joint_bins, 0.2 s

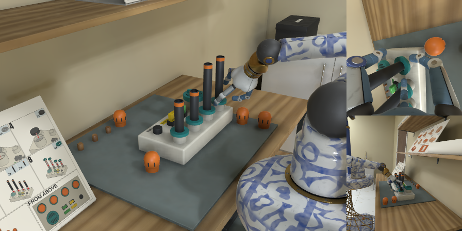R joints 110 79 85 124 -115 50 -111, 448 -353 937, 59 -27 -76, -54 58 -62, 76, tips 0 -51 147, 18 10 146, -57 32 146. Torso joints 560. Base. Camera -24 709 1433, 50 -74 -45, -84 -55 -2

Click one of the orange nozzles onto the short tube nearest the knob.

136 127 128 133 129 125 126 136 128 128 128 128 128 128 128 128 128 128 128 128 128
